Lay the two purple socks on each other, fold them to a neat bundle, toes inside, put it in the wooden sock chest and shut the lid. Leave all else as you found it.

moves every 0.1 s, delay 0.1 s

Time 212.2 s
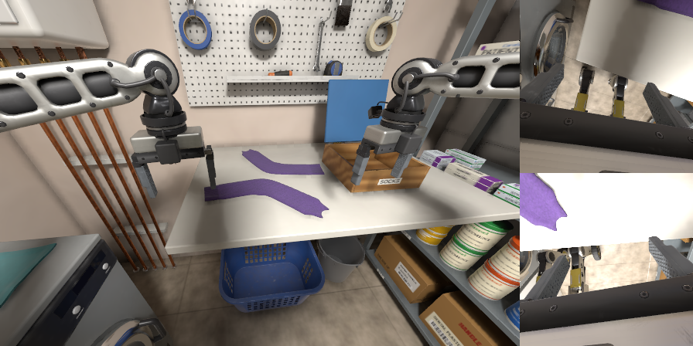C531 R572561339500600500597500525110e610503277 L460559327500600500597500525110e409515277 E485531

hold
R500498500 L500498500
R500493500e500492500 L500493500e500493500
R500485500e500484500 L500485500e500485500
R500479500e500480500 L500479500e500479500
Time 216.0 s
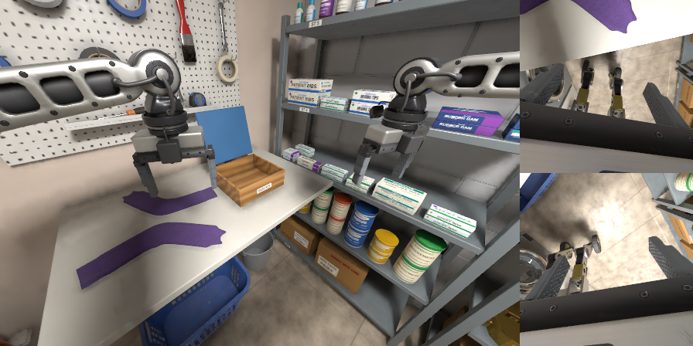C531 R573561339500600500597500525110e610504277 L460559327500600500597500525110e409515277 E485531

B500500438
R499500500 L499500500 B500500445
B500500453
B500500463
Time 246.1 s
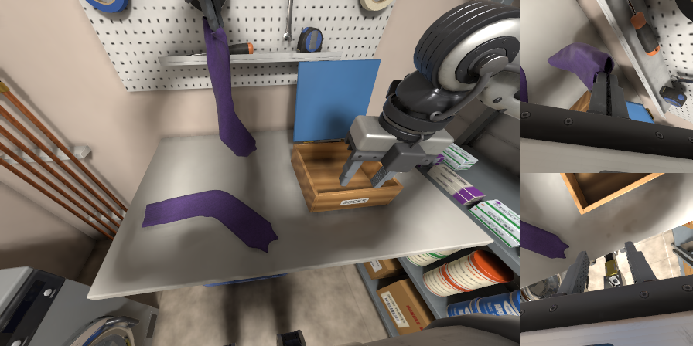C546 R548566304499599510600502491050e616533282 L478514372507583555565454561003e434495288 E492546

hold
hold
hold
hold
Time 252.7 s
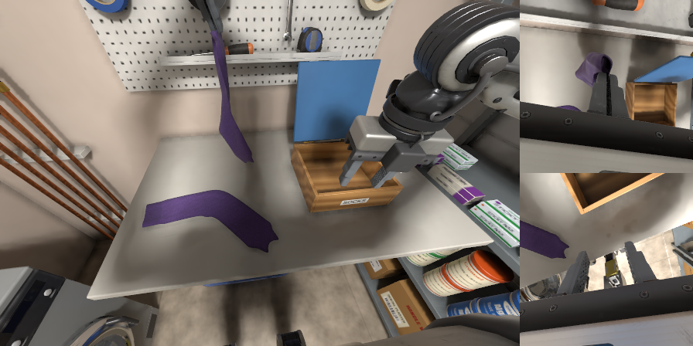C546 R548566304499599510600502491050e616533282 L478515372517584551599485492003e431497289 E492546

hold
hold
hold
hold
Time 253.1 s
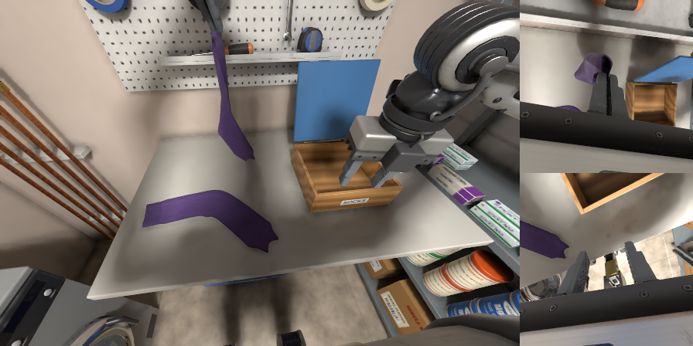C546 R548566304499599510600502491050e616533282 L478515372517584551599485492003e431497289 E492546

hold
hold
hold
hold
R494503505 L498506499499499504500
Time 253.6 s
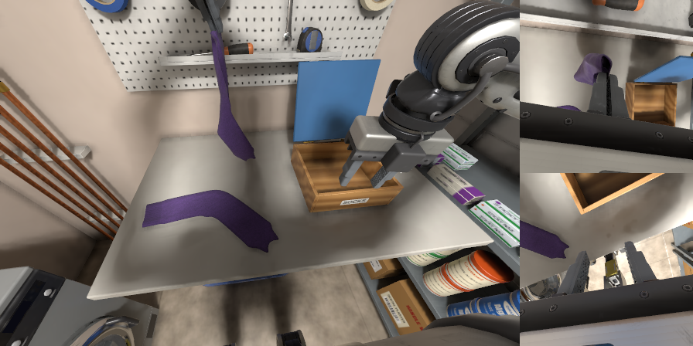C546 R548566304499599510600502491050e616533282 L478515372517584551599485492003e431497289 E492546

R486506511500499500500 L493514497497498508500e503497499
R475511519500497500500 L483525492495497511500
R465516527500496501500 L473532486494497511500
R459518531501495501500 L463532482493498506500
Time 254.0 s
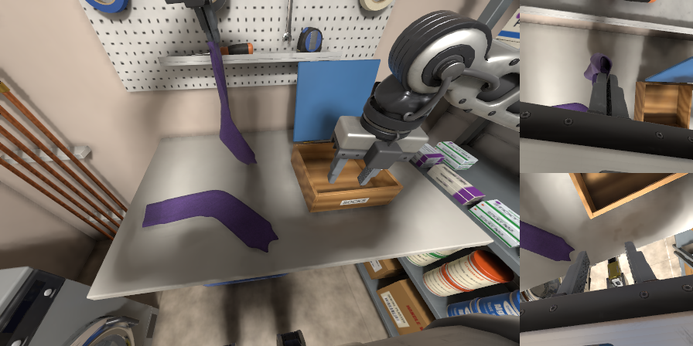C546 R542569309499599510600502493050e610535289 L475521370507587548600495495003e430497289 E492546

R457518532501495501500 L458529480493499502500
R456518532501495501500 L457528479492495500500
R457519532502495501500e461505523 L458530481490490499500
R458519532502495501500 L461532483488484498500
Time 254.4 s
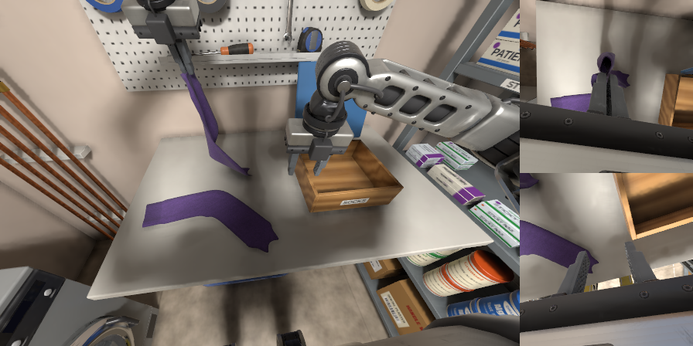C546 R524577323497599510600503500050e594540302 L458535362500592539600501500003e414501285 E492546

R457518533502495501500 L463534484487479498500
R457518533502495501500 L466533485487475497500
R457519533501495501500 L469533486487472496500
R457519533501495501500 L470534486488471495500
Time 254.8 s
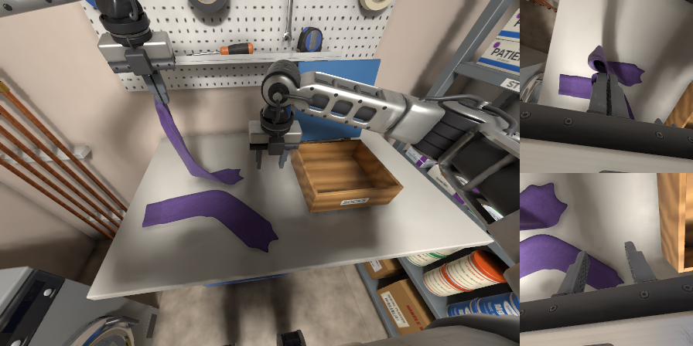C546 R505585337495599511600504508050e576542310 L441549355494598520595499530003e406507283 E492546

R457519533502495501500 L471535485489471493500
R458517532502495502500 L473535484490473492500e482516491
R462516529502496502500 L476533484491475492500e483515491
R472512522502497501500 L484524488493481493500e487512492
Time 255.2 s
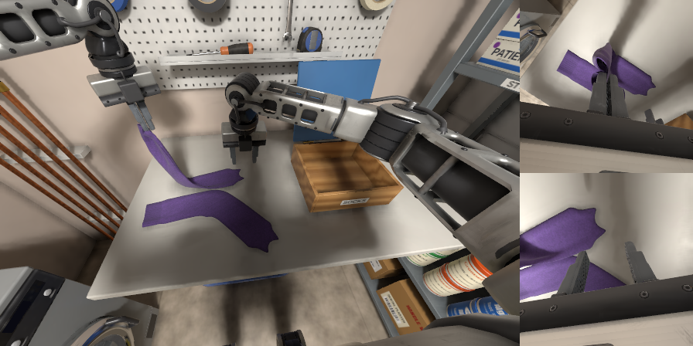C546 R487593352493599512599505515050e555544313 L428565348499600501574500567003e400514281 E492546

R482508514 L491515493496488495500
R491503508501499501500 L496506497
L499502499
L500500500500500500500
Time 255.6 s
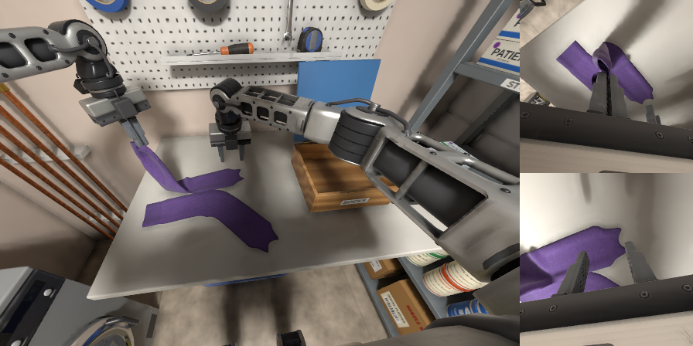C546 R478597358492599513598505519050e543544312 L423572344508600495559500581003e396518279 E492546

hold
hold
hold
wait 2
R503506500499498499500
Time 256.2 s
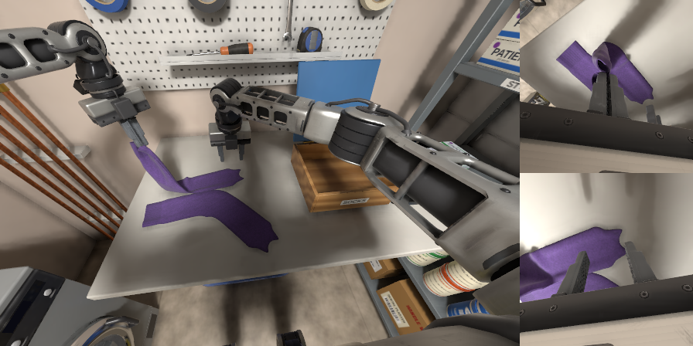C546 R478597359492599513598506519050e543544312 L423572344508600495559500581003e395518279 E492546

R507513499498495499500
R510523498497492499500
R510529498497490499500
R506529498498492500500
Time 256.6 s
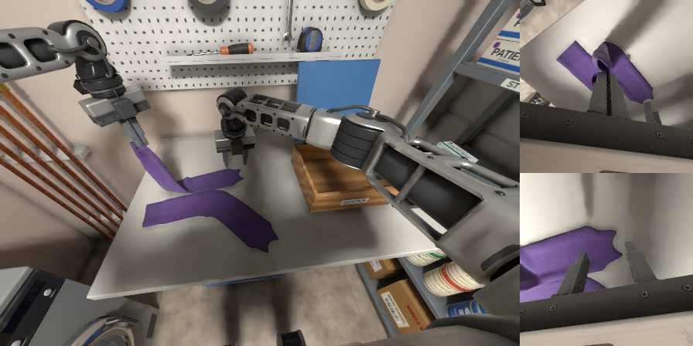C546 R481605358492599509596505527050e545547312 L423572344508600495559500581003e395518279 E492546

R503524499
R501519500
R499514500500500500488
R496508498
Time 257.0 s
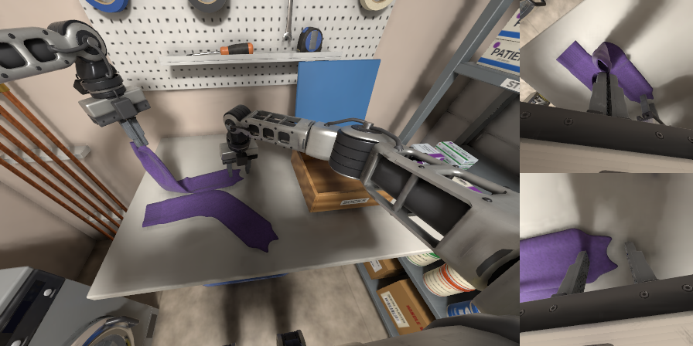C546 R483614358492599508594505532050e545552311 L423572344508600495559500581003e395518279 E492546

R492505497499500500476
R488505495
R490505496500500500490
R491505496500500501490
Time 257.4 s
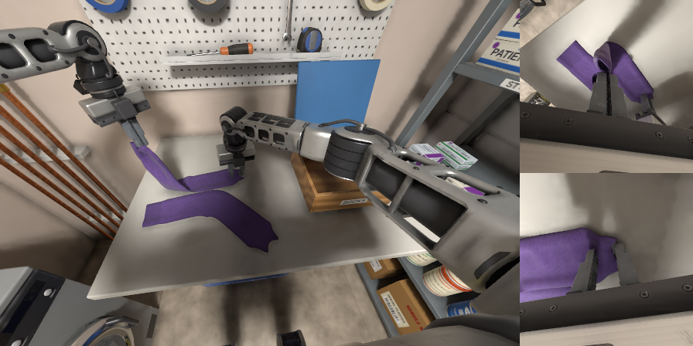C546 R480615357492599507594505532015e542552311 L423572345508600495559500581003e396518279 E492546

R494506497500500500493
R494506497500500500493
R495506498500500500495
R496506498
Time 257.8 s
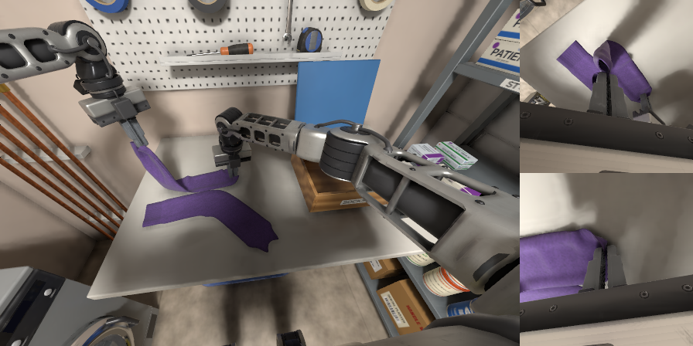C546 R477615356491599508594506532005e540552310 L423572345508600495559500581003e395518279 E492546

hold
hold
R499506499
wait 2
R499498499 L500500501
R499489499 L501499501
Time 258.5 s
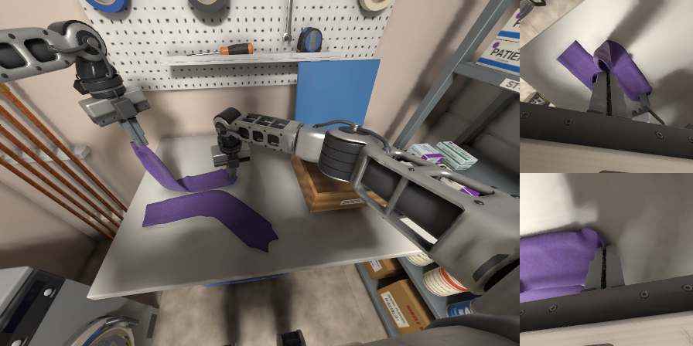C546 R476614356491599508594506532003e539552310 L423572345507600495559500581003e395518279 E492546

R500474499500501500500 L501498500500501500500
R502462497500503500500 L501497498500502500500
R506454491499506499500 L501496496499505500500
R511450486499510499500 L502495495498509500500
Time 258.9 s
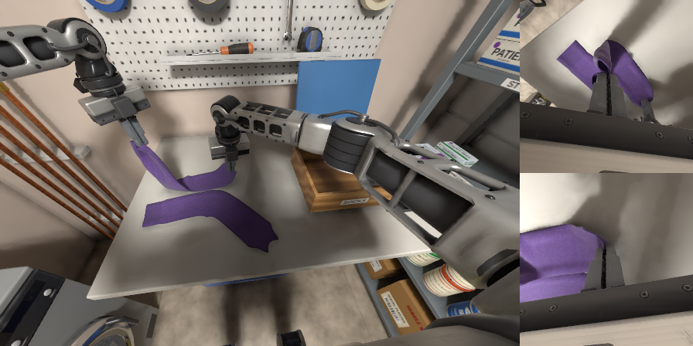C546 R477604355492599508595506531003e542547311 L424571344507600495560500580003e396518279 E492546

R516449479499515499500 L504494493498513499500
R520453474498520498500e524485503 L505494491497516499500
R525465466498525498500 L505498489496518498500
R530478460499530498500e531491501 L506502489495520497500
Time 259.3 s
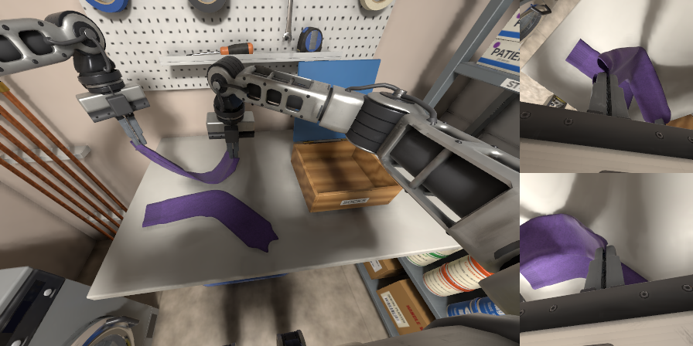C546 R483583346495600508599504509003e551539314 L425569341507599490574502568003e396517279 E492546

R533488456499533497500e535488499 L505507489495520497500
R534493456499533497500e532482498 L505509490496519497500
R531496459499530497500e528482496 L505511491496517497500
R526498465500526498500e523481495 L504510493497513498500
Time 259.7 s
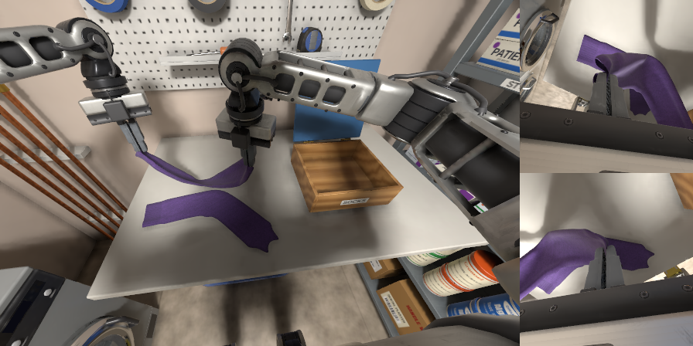C546 R496576328502600508593502463003e566533313 L427571336507598481590502543003e396519280 E492546

R518500475500519499500e515486496 L503508495498509498500
R511500485499511499500e508496498 L501504497499506499500
R505500493499505499500 L500502499
L500502499
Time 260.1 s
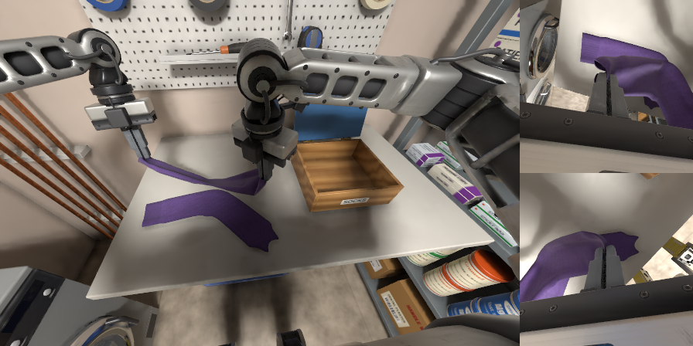C546 R505575317506600508579500439003e573528311 L428574334506597477596500528003e396520280 E492546

hold
hold
hold
hold
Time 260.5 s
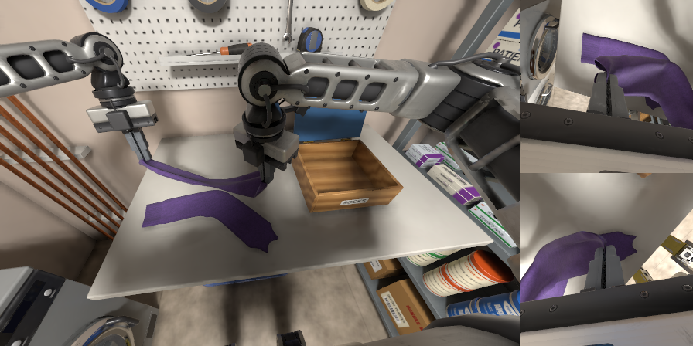C546 R505576316506600507578499438003e573528311 L428575334506597477596501528003e396521280 E492546

hold
hold
hold
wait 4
R500509499 L500509499
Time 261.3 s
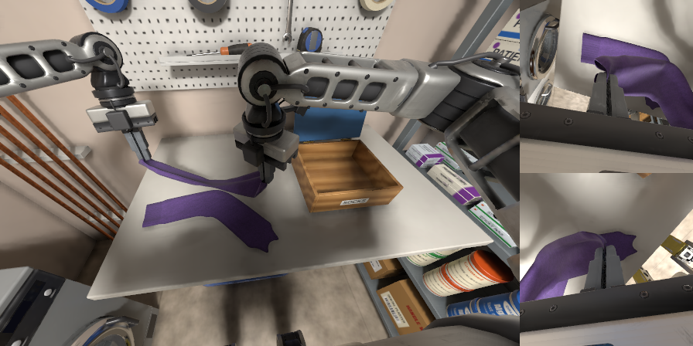C546 R505576316506600507578499438003e573528311 L428575334506597477596501528003e396521280 E492546

R500520497 L499520497499500499500
R499532493 L497533493
R498540488 L496541488
R497539482 L495540483
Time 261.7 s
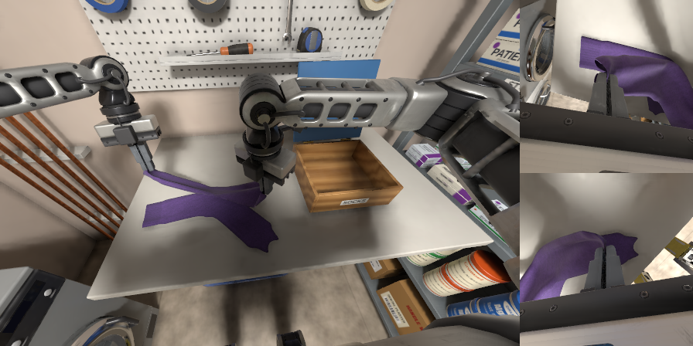C546 R504586314507600507578499438003e573532312 L428586332507597476596500528003e395524280 E492546

R497535479 L494535480
R497531479 L494532480
R497529481 L495530481
R497528484 L496528485e493508492
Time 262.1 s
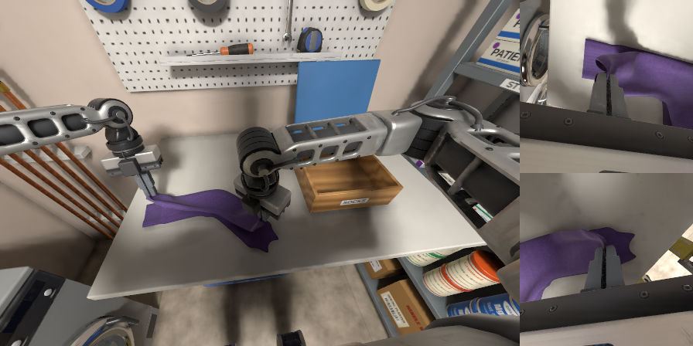C546 R503601305507600507578499438003e571541312 L425601323507597476596500528003e389531275 E492546

R499527488 L497527489e497506496
R499522494 L498521494
R500516498 L499515498
R500508500 L499508500
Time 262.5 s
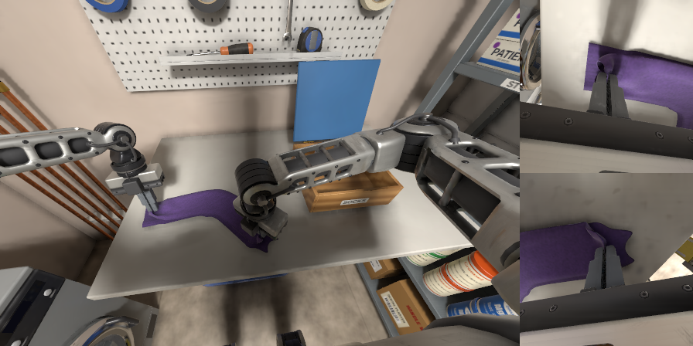C546 R502612301507600507578499438003e569548311 L424611319507597476596500528003e387534273 E492546

L500503500
hold
hold
R503500498499500502519 L497500499505500501519
R506500495498500503540 L493500498510499503540
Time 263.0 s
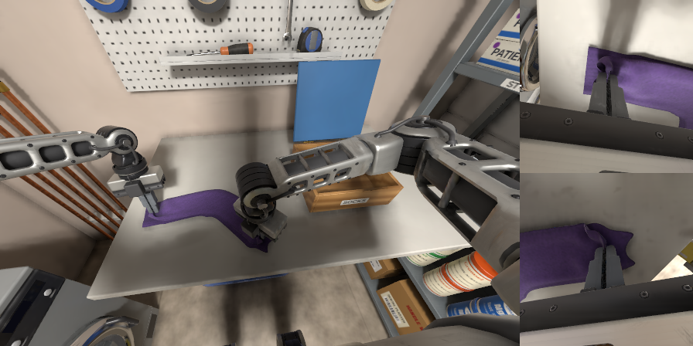C546 R502613301506600507578499438003e569549311 L424613319507597476596500528003e387535273 E492546

R510500491497500504540 L487500496512499502536
R513501490498500505511 L484501496512500500500
R509502493500500507500 L489502497511500498500
R503504497501500507500 L497503499510500497500
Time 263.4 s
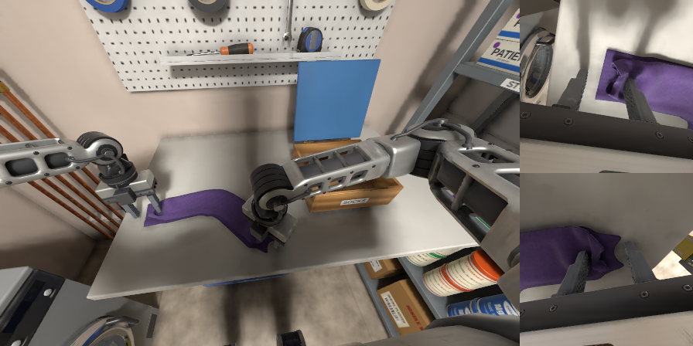C546 R506613298500600504578502438050e577549309 L419613318505600493596497529050e381534264 E492546

R500505500 L500504500506500498500
R500504501500500501488 L501505500502500499487
R497503503 L504504501
R493503506500500500476 L508504502499500500483
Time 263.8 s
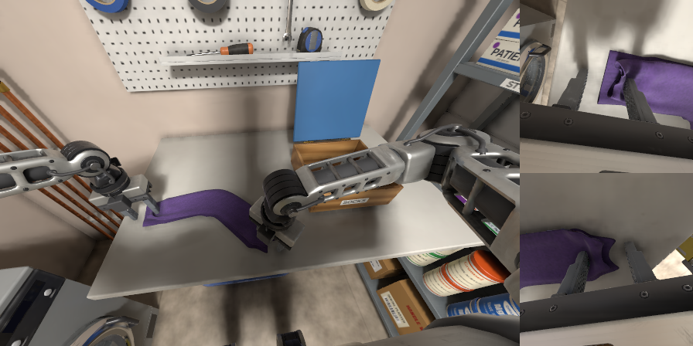C546 R507614297494600505578508438048e581551307 L418614318508600503596492528042e378535259 E492546

R492503507 L508504503
R494503506500500500488 L507504502499500500488
R494503505 L508504501
R494504504500500499494 L507505501499500500494
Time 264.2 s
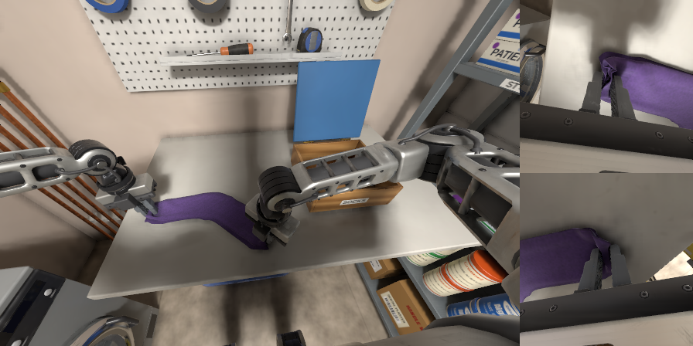C546 R504614300493600505578509438012e579551308 L421614319508600503596491528013e379535261 E492546

R495504504499500499494 L506505501499500500494
R496505504 L504505500
L504505500
R498505502500500500500 L503505500
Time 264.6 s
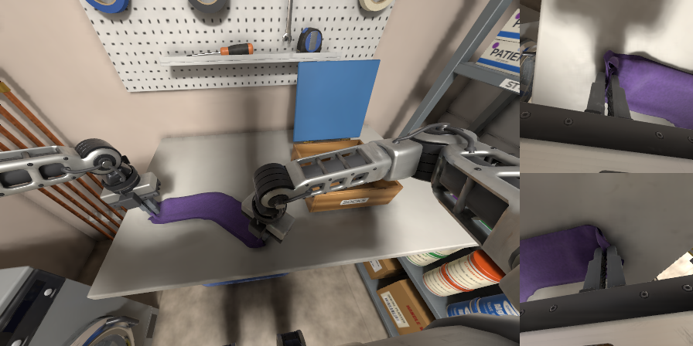C546 R502614301494600505578508438005e577551309 L424614320508600503595491528006e380536263 E492546

R499505502 L502505500499500500490
hold
L500505499
hold
